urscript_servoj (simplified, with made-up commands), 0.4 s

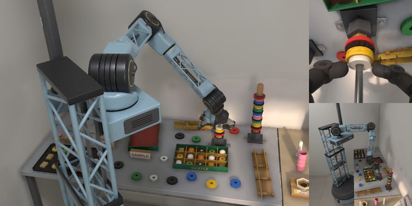R joints -49 88 -46 109 -40 -60 -31, 698 156 880, 40 30 -87, -57 82 1, 36, tips 0 -31 158, 30 104 172, 0 29 160, -30 104 172. Torso joints 814. Base. Camera -409 -1048 2009, 44 74 -51, 84 -54 -6
servoj([-0.8625, 1.5421, -0.7959, 1.9056, -0.6909, -1.0403, -0.5383])
rq_move(194)
set_thumb([0.000, -0.031, 0.158])
set_index([0.030, 0.104, 0.172])
set_middle([0.000, 0.029, 0.160])
set_ring([-0.030, 0.104, 0.172])
set_torso([0.814])
set_base([0.000, 0.000, 0.0000])

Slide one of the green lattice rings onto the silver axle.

servoj([-0.8638, 1.5377, -0.7975, 1.9156, -0.6912, -1.0454, -0.5423])
rq_move(185)
set_thumb([0.000, -0.034, 0.158])
set_index([0.030, 0.122, 0.159])
set_middle([0.000, 0.031, 0.160])
set_ring([-0.030, 0.124, 0.158])
